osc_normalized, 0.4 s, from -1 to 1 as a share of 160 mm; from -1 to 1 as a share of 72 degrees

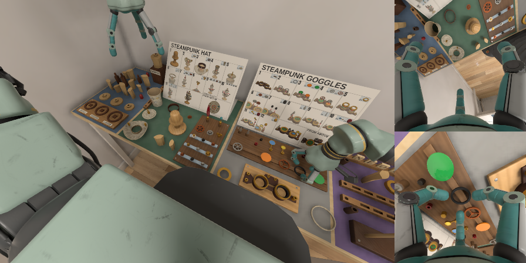R 474 -248 834, 0 0 -100, -48 88 0, 47, tips 0 -32 133, 28 16 133, -27 15 132. L 451 418 1184, 0 0 -100, 0 -100 0, 142, tips 0 82 147, 71 -41 147, -71 -41 147. Base. Head 26 53. Camera 92 33 1386, 53 27 -80, 45 -90 0

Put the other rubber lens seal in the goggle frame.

[-0.001, -0.002, -0.054, 0.000, 0.000, 0.000, 0.34, 0.000, 0.000, 0.000, 0.000, 0.000, 0.000, 0.000, 0.000, 0.000, 0.000, 0.000, 0.000, 0.000, 0.000, 0.000, -1.00, 0.000, 0.000, 0.000, 0.000, 0.000, 0.000, 0.000, 0.000, 0.000, 0.000, 0.000, 0.000, 0.000, 0.000]
